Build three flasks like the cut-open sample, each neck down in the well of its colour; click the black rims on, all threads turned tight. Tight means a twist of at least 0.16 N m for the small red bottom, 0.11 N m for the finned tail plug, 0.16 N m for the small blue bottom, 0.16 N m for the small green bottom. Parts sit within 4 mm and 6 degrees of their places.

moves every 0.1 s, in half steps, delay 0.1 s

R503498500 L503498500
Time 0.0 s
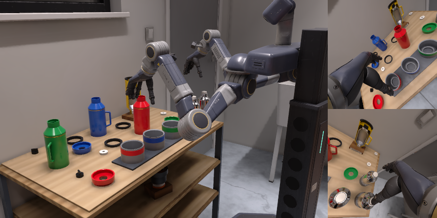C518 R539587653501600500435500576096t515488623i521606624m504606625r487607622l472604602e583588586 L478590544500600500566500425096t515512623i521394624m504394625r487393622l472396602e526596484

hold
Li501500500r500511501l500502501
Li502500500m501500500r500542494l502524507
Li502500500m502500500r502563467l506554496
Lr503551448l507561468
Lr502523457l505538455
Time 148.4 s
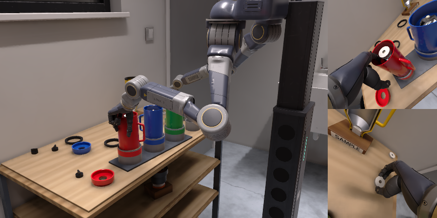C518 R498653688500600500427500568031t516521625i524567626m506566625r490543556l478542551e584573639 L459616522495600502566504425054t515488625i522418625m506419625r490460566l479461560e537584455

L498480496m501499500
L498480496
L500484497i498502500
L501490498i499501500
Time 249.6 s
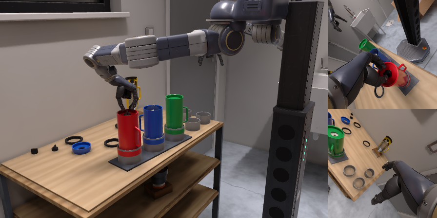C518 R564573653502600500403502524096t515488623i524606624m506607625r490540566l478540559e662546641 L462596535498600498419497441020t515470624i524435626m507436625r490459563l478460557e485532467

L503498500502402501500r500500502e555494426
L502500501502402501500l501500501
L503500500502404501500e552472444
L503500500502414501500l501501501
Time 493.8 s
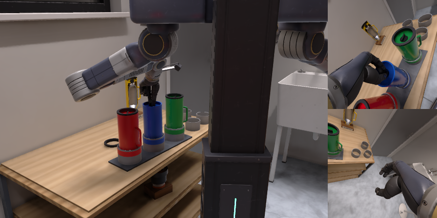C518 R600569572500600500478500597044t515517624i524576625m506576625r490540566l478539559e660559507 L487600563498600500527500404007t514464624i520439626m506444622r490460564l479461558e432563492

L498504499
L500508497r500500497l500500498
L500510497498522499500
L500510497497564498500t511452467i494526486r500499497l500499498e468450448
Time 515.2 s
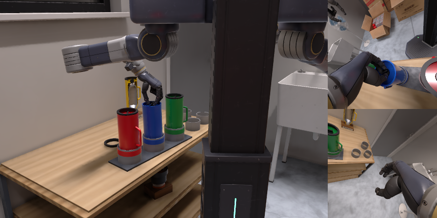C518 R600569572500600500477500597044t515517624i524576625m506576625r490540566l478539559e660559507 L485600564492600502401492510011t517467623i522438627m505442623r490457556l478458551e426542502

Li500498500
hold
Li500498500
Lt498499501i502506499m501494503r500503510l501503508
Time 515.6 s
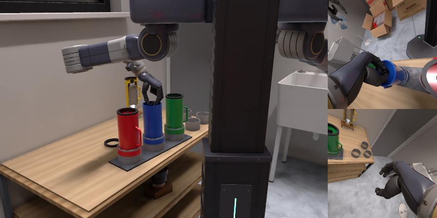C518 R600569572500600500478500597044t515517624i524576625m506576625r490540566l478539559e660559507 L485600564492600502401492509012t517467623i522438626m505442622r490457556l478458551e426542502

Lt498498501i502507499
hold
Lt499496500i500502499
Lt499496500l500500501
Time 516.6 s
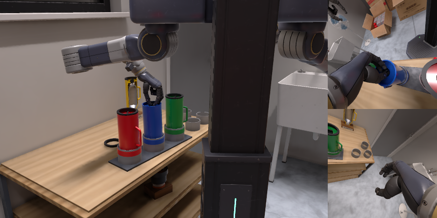C518 R600569572500600500478500597044t515517624i524576625m506576625r490540566l478539559e660559507 L485600564493600502401492509007t515461624i524439626m506438624r490460566l479461560e426542502

L498502499502500501500i493532484m499519489r500500497l501499497
L498504499r500500497
L498516499r500500497l500500498
L496528499r500500497l500500498
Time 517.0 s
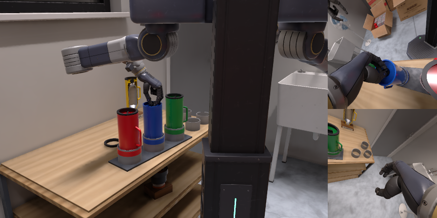C518 R600569572500600500478500597044t515517624i524576625m506576625r490540566l478539559e660559507 L486601564494600502401494509003t515458623i524438626m505442623r490460561l479460555e426543502

L494530498t508456468i494530485l500500498
L493530500r500499497l500499498
hold
L493530500
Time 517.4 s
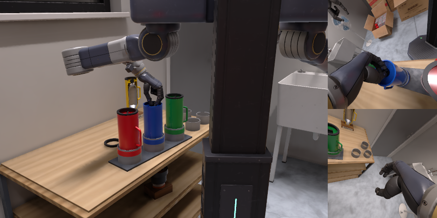C518 R601569572500600500478500597044t515517624i524576625m506576625r490540566l478539559e660559507 L486601564495600502401495509002t514459623i524439626m504443622r490459558l479459553e427544502

L493530500500506507500r500499499l500499499
L493530500500528507500e509496529
L493530500498552506500e517492549
L493530500497564508500r499499499e525494562
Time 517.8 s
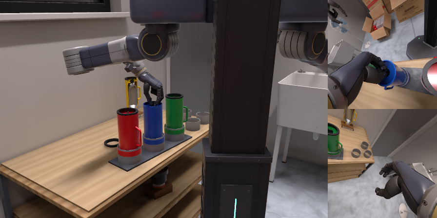C518 R600569572500600500478500597044t515517624i524576625m506576625r490540566l478539559e660559507 L486601564495600503402495517002t514459623i524439626m504444622r490458557l478458552e427543504

L493530500499562509500e525496557
L491530499500540507500
hold
hold
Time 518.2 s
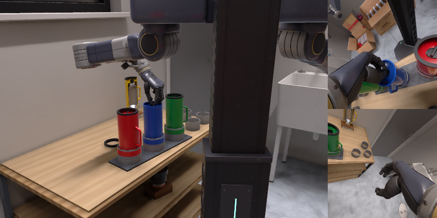C518 R601569572500600500478500597044t515517624i524576625m506576625r490540566l478539559e660559507 L487601564495600502416494554002t514459623i524439626m504444622r490458556l478458551e432541515

L491530499501528506500
L491530499501556506500
L493530500501566506500e531492549
L493530500500562507500e531488546
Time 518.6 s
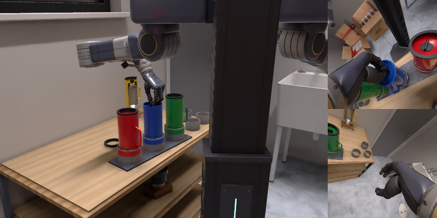C518 R600569572500600500478500597044t515517624i524576625m506576625r490540566l478539559e660559507 L486601564495600503430495571002t514459623i524439626m504444622r489458556l478458551e434541520

L490528500501538506500
hold
L491528499
L491528499503502502500
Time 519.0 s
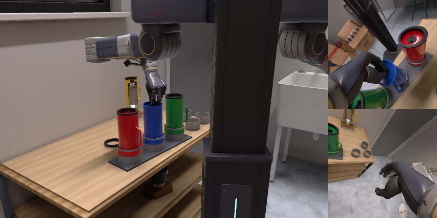C518 R601569572500600500478500597044t515517624i524576625m506576625r490540566l478539559e660559507 L487601564495600503453495588002t514459623i524439626m504444622r489458556l478458551e438538526

hold
hold
L492530501
L492532501503506502500
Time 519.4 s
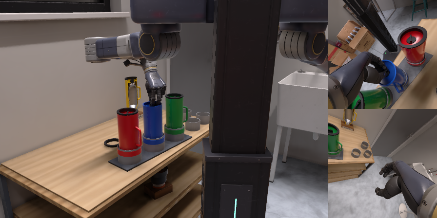C518 R601569572500600500477500597044t515517624i524576625m506576625r490540566l478539559e660559507 L486601563495600503453495588002t515459623i524439626m504444622r489458556l478458551e438538526

L493532500502528504500
L490532500502552504500
L492532501500564503500e529478535
L492532501499562504500e531466536
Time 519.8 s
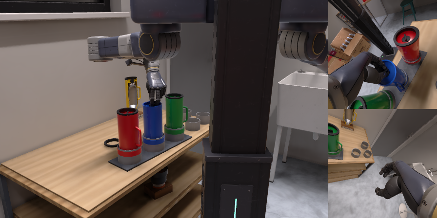C518 R601569572500600500478500597044t515517624i524576625m506576625r490540566l478539559e660559507 L486601563495600503472495596002t515459623i524439626m504444622r489458556l478458551e441537529

L492532501500540503500e521488522
Le505506503
hold
hold
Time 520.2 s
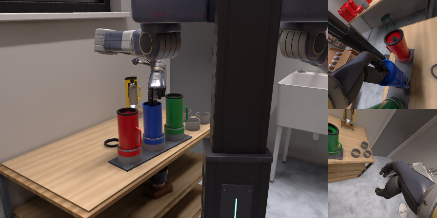C518 R601569572500600500478500597044t515517624i524576625m506576625r490540566l478539559e660558507 L487601563494600503501497600002t516458623i523439626m504445621r489458556l478458551e445532534

L492532501502544501500e515494513
L492532501502578501500e532468530
L492532501502556501500e522476521
hold
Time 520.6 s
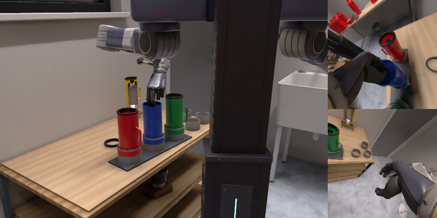C518 R601569572500600500478500597044t515517624i524576625m506576625r490540566l478539559e660558507 L487601563495600503522498598001t518458623i523438626m504446621r489458556l478458551e449527538

L489530502504506498500
hold
L489530502504506498500
L490530503501522498500
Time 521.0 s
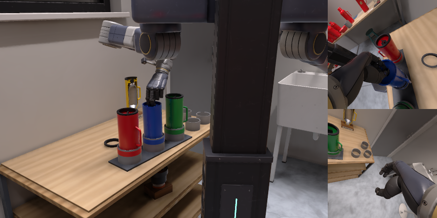C518 R601569572500600500478500597044t515517624i524576625m506576625r490540566l478539559e660558508 L487601563494600503537499593000t520458623i523438626m504448620r489458556l478458551e450525538

L489530502501536498500
L489530502504526498500
L489530502504510498500t503457469m501511493
hold
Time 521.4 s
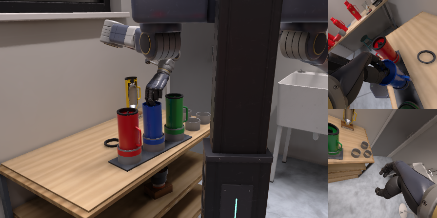C518 R601569572500600500478500597044t515517624i524576625m506576625r490540566l478539559e660558508 L487601563494600503552500586000t521457623i523438626m504450620r489458556l478458551e451525539

hold
hold
Le493530493
Le488546489
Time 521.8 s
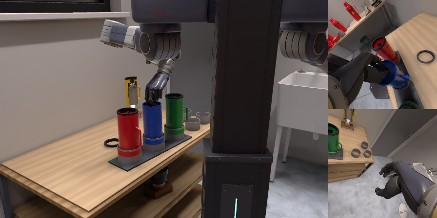C518 R601569572500600500478500597044t515517624i524576625m506576625r490540566l478539559e660558508 L487601563494600503552500585000t522457622i523438626m504451619r489458556l478458551e452525539

L490522503t500473486i498518494m501505497e488542489
L490508503t500497499i500502500m500501500e490516490
Re502504501 L490498503t500501500i500499500m500499500
L492498501t500503500i500497500m499498500
